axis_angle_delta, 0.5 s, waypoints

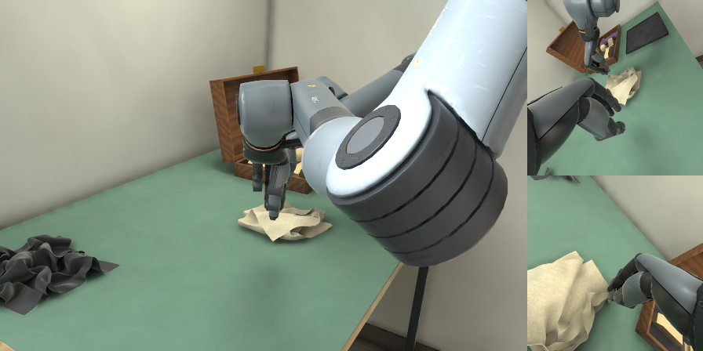R 500 -115 851, -13 -4 -99, 98 15 -13, 0, tips 16 42 123, 24 53 125, 6 51 124, -13 41 61. L 393 111 904, -1 0 -100, -46 89 0, 21, tips 17 -28 124, 25 -65 125, 6 -66 125, -13 -40 66. Base. Camera 42 745 1224, 48 -81 -34, -85 -52 4

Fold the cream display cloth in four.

right position: -0.7 1.8 -0.7; rotation: 0.19 -0.55 0.82 9.3; gripper: 3.4; thumb: 0.0 -2.0 0.1; index: 0.2 2.0 -0.1; middle: 0.0 2.1 0.0; ring: 0.0 0.0 0.5
left position: 0.0 0.0 0.0; thumb: 0.0 -0.1 0.0; index: 0.0 -0.1 0.1; middle: 0.0 0.0 0.0; ring: 0.0 0.0 0.0
